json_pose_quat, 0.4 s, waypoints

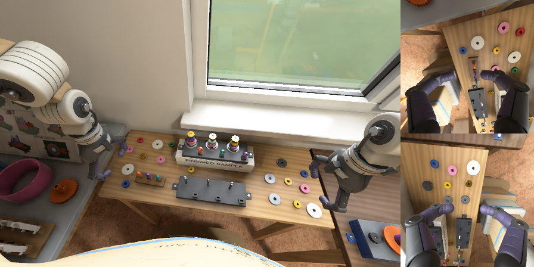R 285 -284 151, -1 1 -100, -100 -3 1, 45, tips 0 -31 130, 0 31 131. L 289 292 139, 0 0 -100, 98 -18 0, 46, tips 0 32 130, 0 -31 131. Base. Camera 99 9 584, 61 8 -79, 12 -99 0
{"right": {"position": [0.285, -0.284, 0.151], "rotation": [0.000, -0.717, 0.697, 0.004], "gripper": 0.045, "thumb": [0.000, -0.031, 0.130], "index": [0.000, 0.031, 0.131]}, "left": {"position": [0.289, 0.292, 0.139], "rotation": [0.000, -0.769, -0.640, 0.001], "gripper": 0.046, "thumb": [0.000, 0.032, 0.130], "index": [0.000, -0.031, 0.131]}, "base": [0.000, 0.000, 0.000]}

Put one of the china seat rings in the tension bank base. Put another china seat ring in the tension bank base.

{"right": {"position": [0.285, -0.307, 0.139], "rotation": [0.000, -0.763, 0.647, 0.002], "gripper": 0.046}, "left": {"position": [0.290, 0.291, 0.140], "rotation": [0.000, -0.769, -0.639, 0.001], "thumb": [0.000, 0.031, 0.130]}}
